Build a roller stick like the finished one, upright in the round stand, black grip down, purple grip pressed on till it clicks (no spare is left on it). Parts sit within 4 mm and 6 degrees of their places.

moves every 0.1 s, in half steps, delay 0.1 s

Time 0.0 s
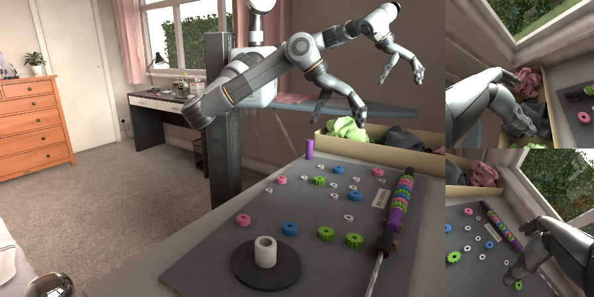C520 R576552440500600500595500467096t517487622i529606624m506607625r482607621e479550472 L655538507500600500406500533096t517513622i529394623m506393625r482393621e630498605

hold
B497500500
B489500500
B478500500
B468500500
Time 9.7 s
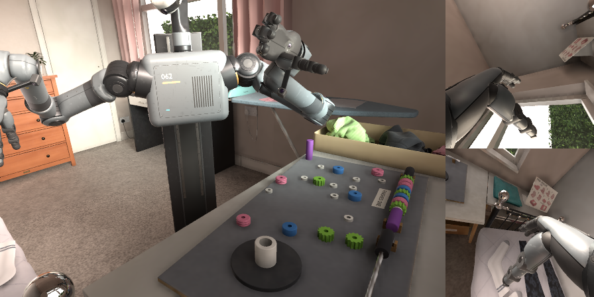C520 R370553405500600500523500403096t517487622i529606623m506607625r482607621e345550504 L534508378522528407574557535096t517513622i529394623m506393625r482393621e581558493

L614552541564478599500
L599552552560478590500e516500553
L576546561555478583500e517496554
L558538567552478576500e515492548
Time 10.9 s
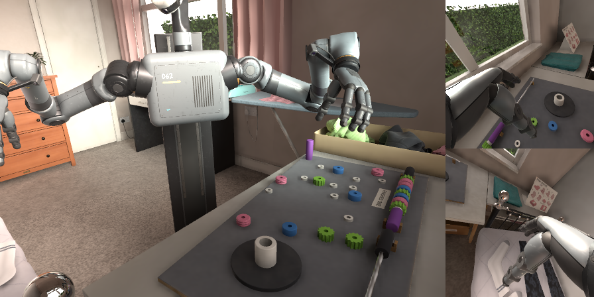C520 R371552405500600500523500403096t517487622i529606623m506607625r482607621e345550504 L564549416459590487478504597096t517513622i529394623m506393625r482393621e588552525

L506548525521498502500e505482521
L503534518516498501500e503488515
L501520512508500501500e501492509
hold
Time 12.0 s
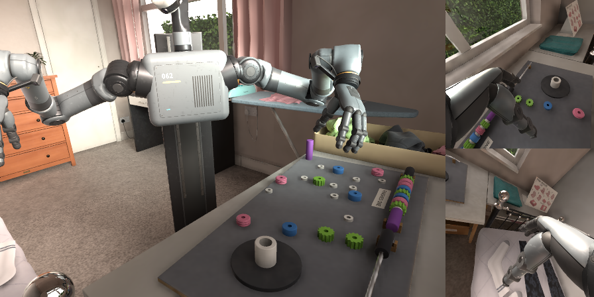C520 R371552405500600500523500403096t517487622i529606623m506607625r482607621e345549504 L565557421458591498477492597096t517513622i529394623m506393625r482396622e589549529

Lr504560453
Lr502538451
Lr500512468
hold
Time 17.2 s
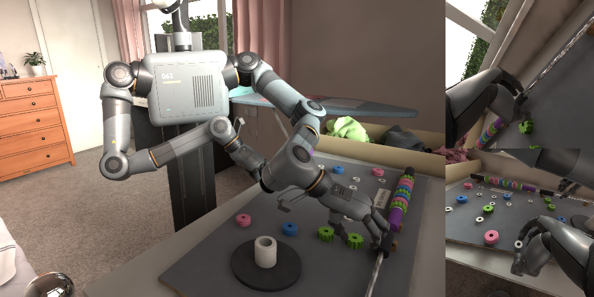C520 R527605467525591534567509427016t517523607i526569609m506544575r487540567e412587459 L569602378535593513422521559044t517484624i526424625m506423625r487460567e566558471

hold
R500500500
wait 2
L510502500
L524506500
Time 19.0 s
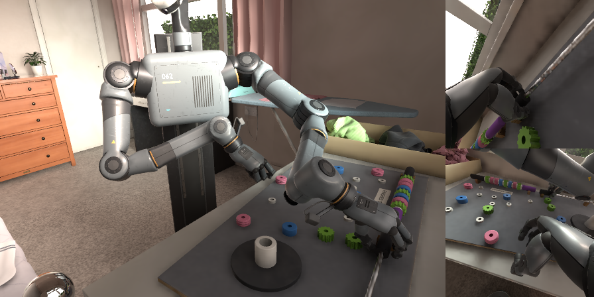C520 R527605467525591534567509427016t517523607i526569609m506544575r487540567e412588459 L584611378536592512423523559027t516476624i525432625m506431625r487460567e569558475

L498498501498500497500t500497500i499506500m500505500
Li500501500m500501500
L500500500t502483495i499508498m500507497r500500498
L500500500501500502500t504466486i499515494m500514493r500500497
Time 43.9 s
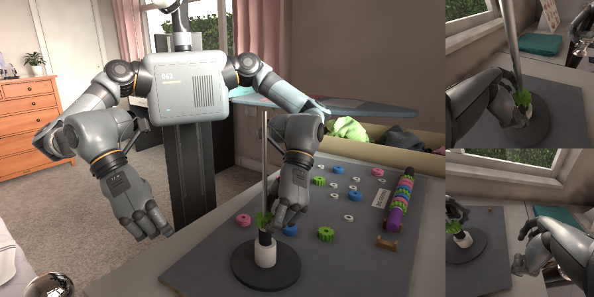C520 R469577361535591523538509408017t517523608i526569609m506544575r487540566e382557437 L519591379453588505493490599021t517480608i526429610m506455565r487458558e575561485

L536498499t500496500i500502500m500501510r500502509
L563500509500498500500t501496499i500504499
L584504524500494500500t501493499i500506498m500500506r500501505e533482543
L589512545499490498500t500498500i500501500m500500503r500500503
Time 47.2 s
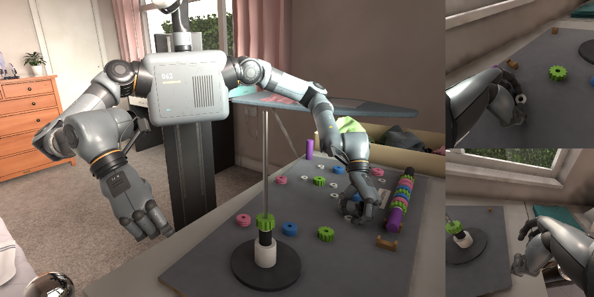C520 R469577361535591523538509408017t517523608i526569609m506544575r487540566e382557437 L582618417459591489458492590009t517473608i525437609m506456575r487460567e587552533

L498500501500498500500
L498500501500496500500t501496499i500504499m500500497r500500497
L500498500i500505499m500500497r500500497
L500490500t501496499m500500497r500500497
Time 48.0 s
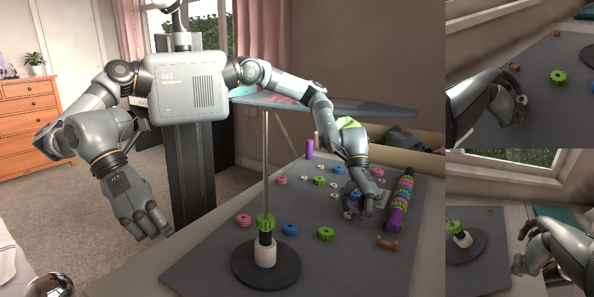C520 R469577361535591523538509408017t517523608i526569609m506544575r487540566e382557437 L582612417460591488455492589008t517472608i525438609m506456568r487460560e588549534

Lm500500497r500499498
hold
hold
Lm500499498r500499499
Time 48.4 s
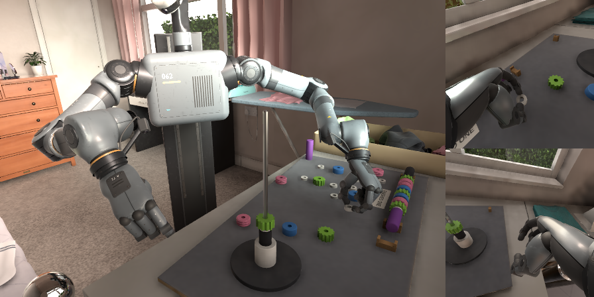C520 R469577361535591523538509408017t517523608i526569609m506544575r487540566e382557437 L582609417460591488455491589008t516472608i525439609m506456565r487459558e588548534

L500498500
L502498499
hold
hold
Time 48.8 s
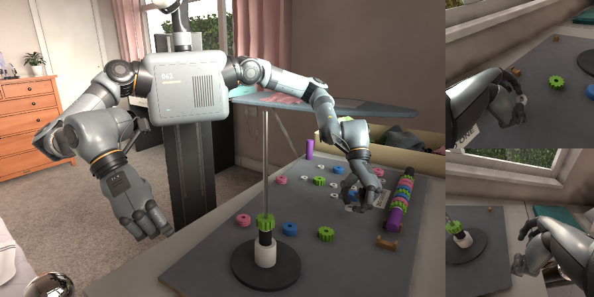C520 R469577361535591523538509408017t517523608i526569609m506544575r487540566e382557437 L582609417459591488455491589008t516472608i525439609m506455563r487458557e589548534

hold
R509502516t500495500i501505500 L491488494
R522506534500496500500t500492500i501509500 L481474487500504500500
R537514558500492500500t500492500 L468454476500508500500
R549518578502490499500 L456436470500508500500
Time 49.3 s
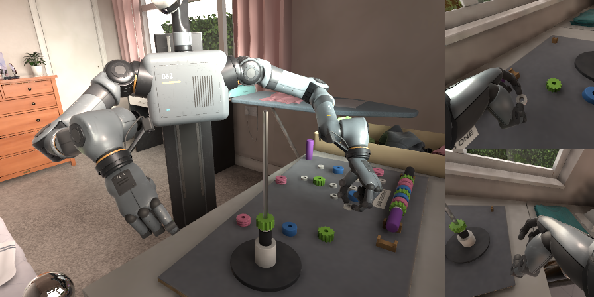C520 R472578366535591524540508409025t517518608i527575609m506544575r487540566e382559438 L579605415459591489457491590008t516472608i525439609m506455563r487458557e589547532

R556520588502490499500t500498500 L450424465500510500500
R558520591502488499500 L446422463500512500500
R558520591502488499500 L445422461500512500500
R558520591502488499500 L445422461500510500500
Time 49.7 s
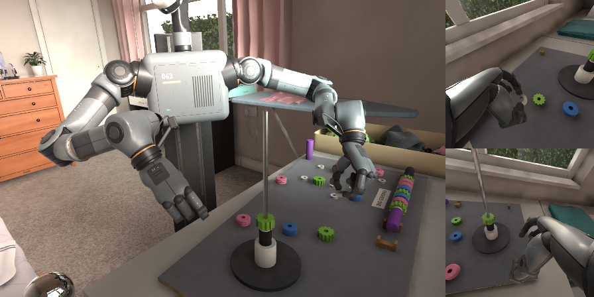C520 R486583388533590527548509413030t517515608i527578609m506544575r487540566e383565442 L566587406459591493466492594008t516472608i525439609m506455563r487458557e591545523

R558520591502488499500 L446422463498510501500
R558520591502488499500 L446422463500512503500
R557522592502488499500 L446422463500512500500
R557522592502488499500 L446422463500510500500
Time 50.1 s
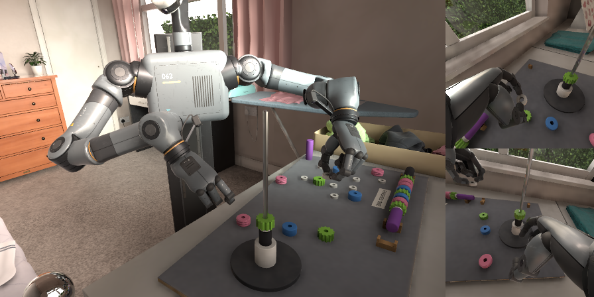C520 R497587406531590531555509417030t517515608i527578609m506544575r487540566e388571445 L556572399458591496473492596008t516472608i525439609m506455563r487458557e591543510

R558520591502488499500 L446422463500510500500
R558520591502488499500 L446422463498512501500
R558520591502488499500e536520506 L446422463498512501500
R558520591502488499500 L446422463500510500500
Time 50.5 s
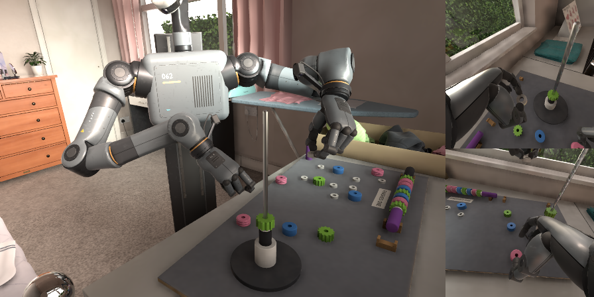C520 R509592427529589534562510422030t517515608i527578609m506544575r487540566e396577447 L544555391458591499481492598008t516472608i525439609m506455563r487458557e588540494

R558520591500488497500 L445422461500510500500t503493497r500499499
R557520592500488497500 L446422463498512501500
R555520591502488499500 L447424464498510501500
R557520592500488500500 L451430466500510500500
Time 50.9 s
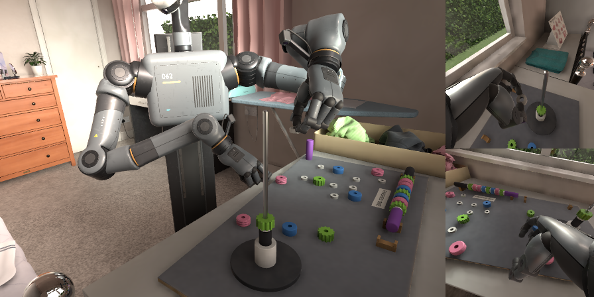C520 R522597447527589537569509428030t517515608i527578609m506544575r487540566e407581450 L532537383458591503490492599008t517472608i525439609m506455563r486457556e582534478

R558520591500488500500 L462448475500508500500
R557520590502488499500 L477468485
R556520588502488499500 L493484493
R554518585500490497500
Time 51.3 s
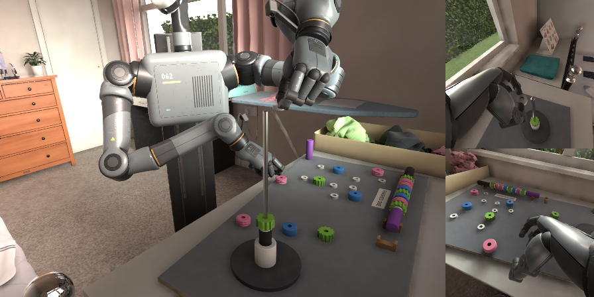C520 R535602467523589540575510435030t517515608i527578609m506544575r487540566e420585454 L524527378458591505494492599008t517472608i525439609m506455563r486457556e577529470

R540514565500492497500e541502515 L501500502
R525510541502494499500
R511504519
L499500498500502500500
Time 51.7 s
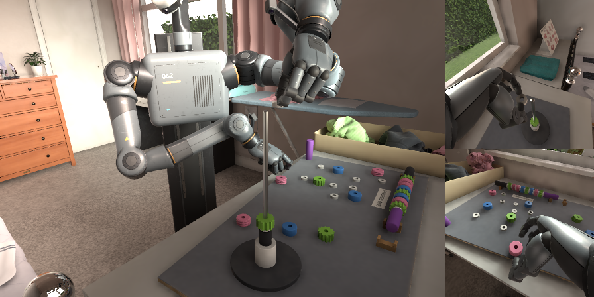C520 R543604480521588542579510439030t517515608i527578609m506544575r487540566e427585457 L525527378458591505494492599008t517472608i525439609m506455563r486457556e578529471

hold
L500500500500500500500
hold
hold
R506512495 L490498503
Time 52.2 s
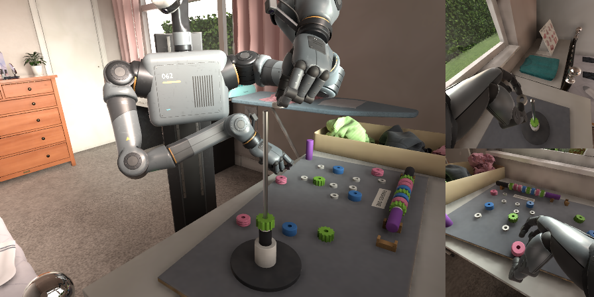C520 R543604480522588542579509439030t517515608i527578609m506544575r487540566e426585457 L525527378458591505494492600008t517472608i525439609m506455563r486457556e578529471

R513526491 L478496504500500497500
R516540488 L474498504502500496500
R516550488 L476500505
R511546492 L485504503
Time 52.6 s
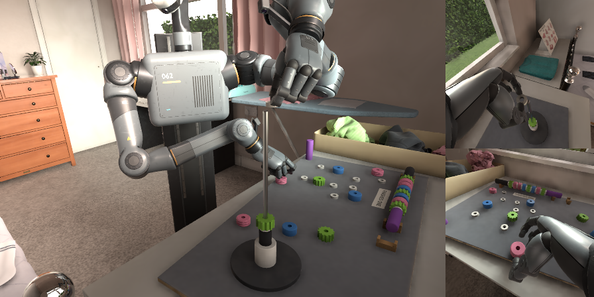C520 R546611478521588542579510439030t517515608i527578609m506544575r487540566e428585458 L520527379460591506494491599008t517472608i525439609m506455563r486457556e576529469

R506532498t500503500i500497500 L494506502
R501516502t500505500i500495500 L496508501
R498504501500498500500 L497510500
R499500498500496500500t500504499i500495499 L500516500
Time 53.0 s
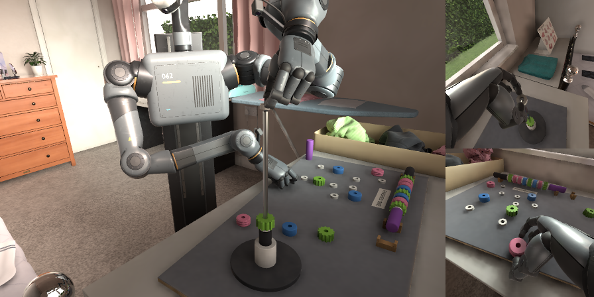C520 R547617477521588542579510440025t517518608i527575609m506544575r487540566e427586459 L519528379459591506494491599008t517472608i525439609m506455563r486457556e576530469

R499500498500496500500t500503500i500495500 L500524500500500497500
R500500500i500495500 L500540500e507510510
R500500500500496500500t500499500i500499500 L500558500500500500500
Rt500500499i500498499m500500499 L501578502
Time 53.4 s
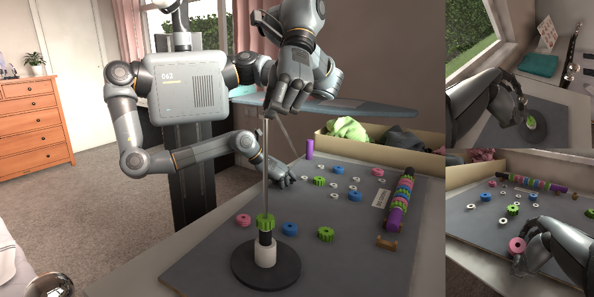C520 R547617477520588543581510442020t517520608i526571609m506544575r487540566e427586458 L519536379461592506494491599008t517472608i525439609m506455563r486457556e578533471

R502500499500498500500t500504499i500496498m500500497r500500497 L501592502
R500500500500496500500t501506498i500494497 L500600500
R500498500i500495498m500500497 L498600501
R500488500t501507498i500493498m500500497r500500497 L498600501
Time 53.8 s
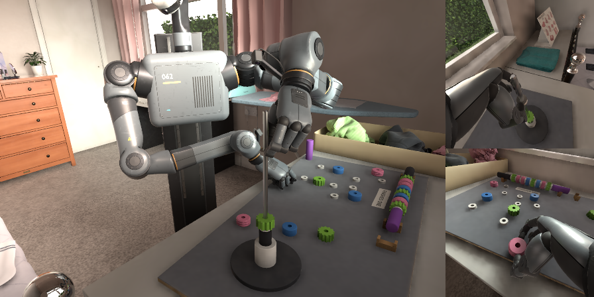C520 R547617477519588543582510444019t517521607i526570608m506544572r487540564e428585457 L519559379460592506494491599008t517472608i525439609m506455563r486457556e579543476

R500476500t501507499m500500497r500500497 L500600500
R500462500m500500497e505488486 L500600500
R500454500m500500497r500500497 L500594500
R500468500 L498570501
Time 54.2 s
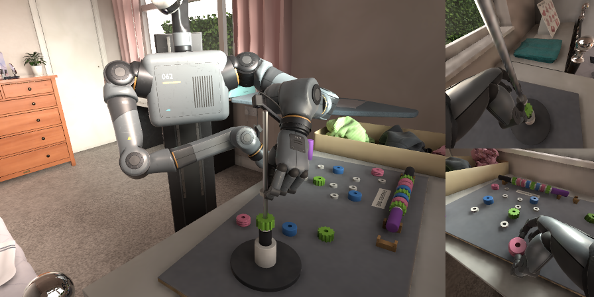C520 R547611477519588543582509444019t517521608i526570609m506544569r487540561e429583455 L519578379460591506494491599008t517472608i525439609m506455563r486457556e577552481

Rm500500497r500501497 L500542503t502495498i499506497
L501516502t501498499i500502499
Rm500500497r500501498 L500504500500498500500t500501500i500499500
Lt500502500
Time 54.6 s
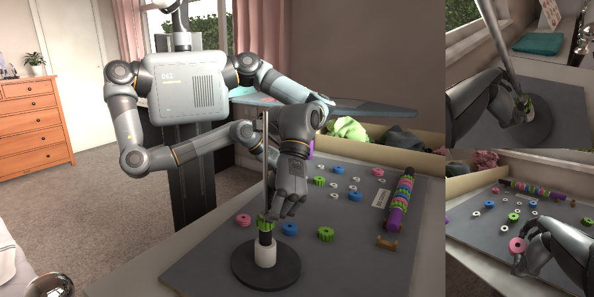C520 R547608477519588543582510444019t517522608i526570609m506544565r487541558e429583455 L519586379460591506494491599008t517472608i525438609m506455563r486457556e577554482

R500498500 Lt500503500i500497500
Rm500501499r500501499 Lt500506501i501493500m500501504r500501503
Lt500503500m500500506r500501505
Lm500500506r500501505
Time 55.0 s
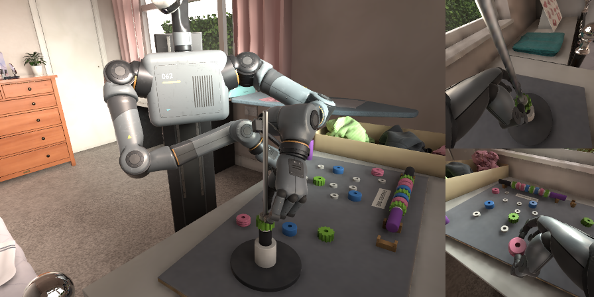C520 R547608477519588543582510444019t517522608i526570609m506545563r486542556e429583455 L519586379460591506493491599016t517477608i526433609m506456566r487458558e577554482

R499498498 L503498500m500500506r500501505
R493490490 L516496498m500500505r500501505
R486476481500504500500 L532496499m500501505r500501505
R475456462500508500500 L557498513500504500500
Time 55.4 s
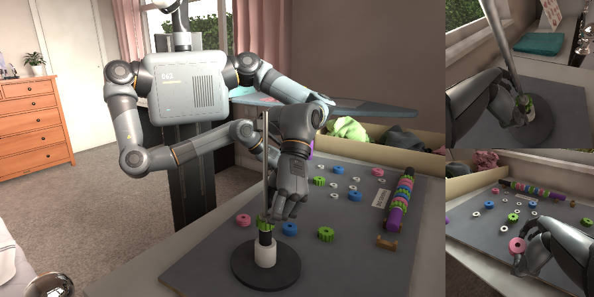C520 R546606476519588543582510444019t517522608i526570609m506545563r486542556e428583454 L521586379460591506493491599016t517477608i526431609m506456572r487459564e578554483

R466438446500510500500 L573502533500510500500r500501502
R461430439500510500500 L569506559500516500500e542476566
R458428439500512500500e472474461 L556512581500520500500
R458428439500512500500e472470458 L547514589500522500500
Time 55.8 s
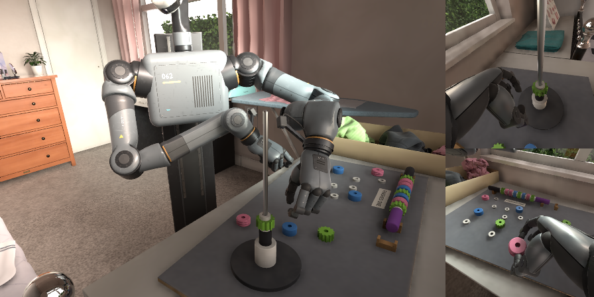C520 R538593464523588541577509437019t517522608i526570609m506545563r486542556e421579447 L536587388461591509502491600016t517477608i526431609m506456575r487460567e586549497

R459426436498510501500 L545514590501522502500
R459426436498510501500 L547514592503522500500
R459428436500512500500e477466465 L547514592503522500500
R457426437501512502500e476464463 L547514592501522502500
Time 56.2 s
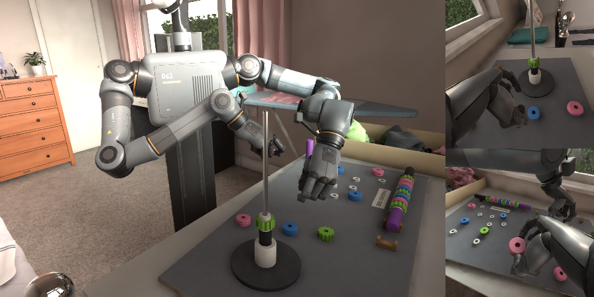C520 R528575448527588538571509430019t517522608i526570609m506545563r486542556e416573440 L548591411463591516520491598016t517477608i526431609m506456575r487460567e592541515

R457426437501512502500e483470473 L544514592501522502500
R459426436500512500500e486472478 L547514592503522500500
R459426436500512500500 L547514592503524500500
R459428436500512500500 L547514592501524502500
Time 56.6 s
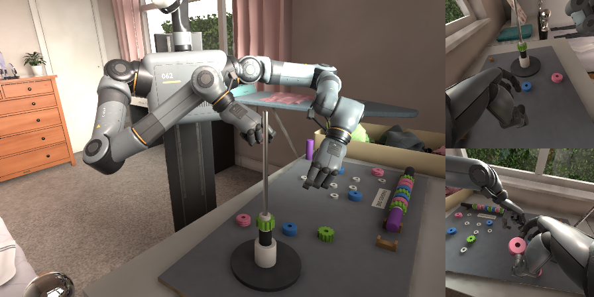C520 R520560436530588536565509424019t517522608i526570609m506545563r486542556e413567434 L556593429465591521534491594016t517477608i526431609m506456575r487460567e593530530

R459428436500512500500 L547516592501522502500
R459426436498512501500 L547516592503522500500e491478553
R459426436498510501500 L547514592503522500500
R462430434500512500500 L548514594501522502500
